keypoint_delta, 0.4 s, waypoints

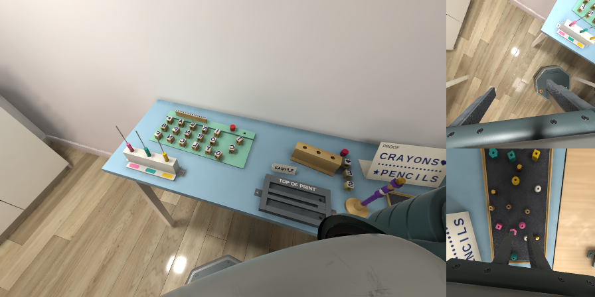R 682 547 153, -1 100 0, -42 0 -91, 32. L -557 243 117, 0 100 0, 94 0 35, 128. Base. Camera 633, 0 80 60, 100 0 0

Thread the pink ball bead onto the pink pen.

R514535491503500499502500500 L500500500 B500500500
